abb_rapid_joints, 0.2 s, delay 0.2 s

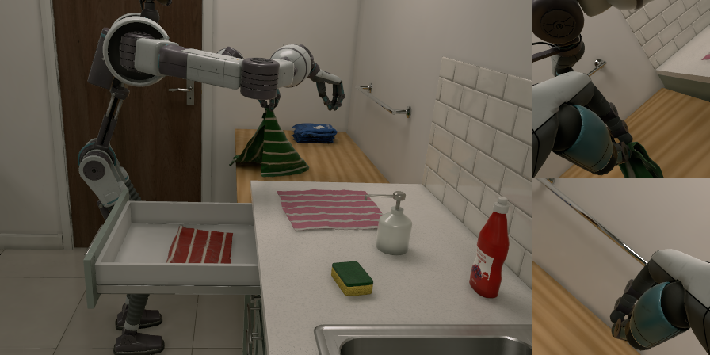R joints 102 46 -83 107 42 -68 65, 811 -131 1114, 23 1 -97, 97 6 23, 0, tips 21 51 153, 30 66 154, 6 64 154. L joints 87 33 -75 136 27 -83 67, 556 -92 1101, 28 -16 -95, -83 45 -33, 0, tips 21 -51 152, 30 -67 155, 6 -64 153. Torso joints 508. Base. Camera 31 -2035 1503, 25 91 -33, 97 -25 5
T_ROB_R: MoveAbsJ [102.4,46.1,-83.3,107.3,41.7,-67.5,65.1], vmax, fine, tool0;
T_ROB_R: g_MoveTo 0.0;
T_ROB_R: Set_thumb [20.8,51.5,152.9];
T_ROB_R: Set_index [30.0,66.3,154.3];
T_ROB_R: Set_middle [5.7,63.9,154.0];
T_ROB_L: MoveAbsJ [87.1,33.0,-75.4,135.9,26.7,-82.6,67.0], vmax, fine, tool0;
T_ROB_L: g_MoveTo 0.0;
T_ROB_L: Set_thumb [20.7,-50.6,152.4];
T_ROB_L: Set_index [30.2,-67.0,155.3];
T_ROB_L: Set_middle [6.0,-64.1,153.3];
Set_torso [508.4];
Set_base [0.0,0.0,0.0];

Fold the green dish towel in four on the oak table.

T_ROB_R: Set_thumb [21.2,53.6,152.3];
T_ROB_R: Set_index [30.1,63.2,153.5];
T_ROB_R: Set_middle [5.8,63.7,154.0];
T_ROB_L: MoveAbsJ [85.7,29.9,-78.4,132.2,25.2,-81.0,66.5], vmax, fine, tool0;
T_ROB_L: g_MoveTo 0.3;
T_ROB_L: Set_thumb [22.7,-59.8,149.7];
T_ROB_L: Set_index [29.3,-57.2,151.2];
T_ROB_L: Set_middle [6.0,-63.7,153.2];
Set_base [0.1,0.0,0.0];
